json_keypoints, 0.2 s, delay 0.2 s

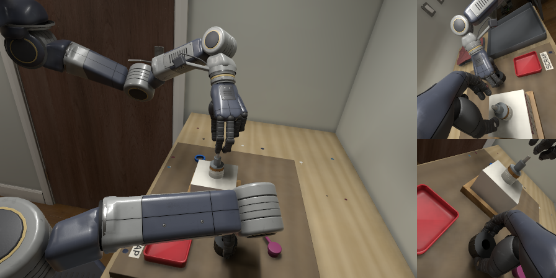R 605 -200 40, 0 0 -100, 10 99 0, 41, tips 16 18 124, 24 75 125, 6 74 125, -10 43 56, -22 41 51. L 589 -34 192, 0 -1 -100, -18 98 -1, 42, tips 15 -18 124, 24 -75 125, 6 -76 125, -10 -40 66, -21 -39 60. Base. Camera 500 -583 514, 10 86 -49, 99 -7 8
{"right": {"points": [605.7, -199.4, 159.7, 602.0, -229.9, 39.7, 608.3, -169.2, 39.7], "thumb": [15.6, 18.5, 124.3], "index": [23.8, 75.1, 125.3], "middle": [6.1, 74.0, 125.2], "ring": [-10.1, 43.2, 55.9], "little": [-21.7, 41.5, 51.0]}, "left": {"points": [588.8, -32.4, 312.2, 583.2, -3.5, 191.8, 594.2, -64.7, 192.7], "thumb": [15.2, -18.4, 124.4], "index": [23.7, -75.5, 125.4], "middle": [6.1, -75.6, 125.0], "ring": [-10.0, -40.0, 65.6], "little": [-21.5, -39.0, 60.1]}, "base": [0.0, 0.0, 0.000]}

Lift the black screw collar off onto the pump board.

{"right": {"points": [605.7, -199.1, 159.5, 602.7, -222.2, 39.6, 607.5, -176.4, 39.5], "thumb": [16.8, 37.3, 120.5], "index": [22.3, 64.2, 123.3], "middle": [6.3, 66.1, 123.2], "ring": [-10.2, 43.5, 55.6], "little": [-21.3, 41.5, 51.0]}, "left": {"points": [593.2, -39.5, 294.7, 588.0, -9.1, 174.7, 598.4, -70.2, 174.8], "thumb": [15.3, -18.8, 124.6], "index": [23.6, -74.8, 125.5], "middle": [6.1, -76.2, 125.2], "ring": [-10.0, -40.1, 65.4], "little": [-21.2, -39.0, 60.3]}, "base": [0.0, 0.1, 0.000]}
